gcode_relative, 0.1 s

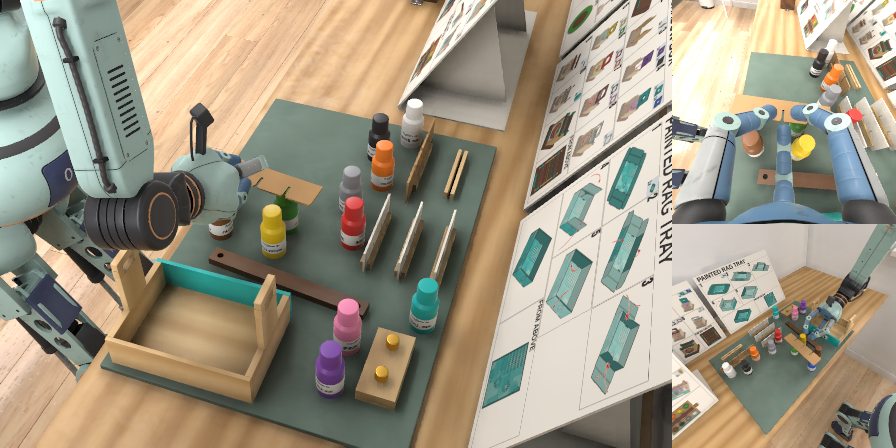R 371 -67 143, 14 87 -47, 89 -32 -34, 19, tips 0 -18 147, 15 9 147, -15 9 147. Base. Camera 676 -772 821, -17 68 -72, 97 26 2

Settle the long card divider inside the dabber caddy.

G91 G1 X0.4 Y-0.5 Z-6.8 A2.2 B1.6 C-1.0 S19.5
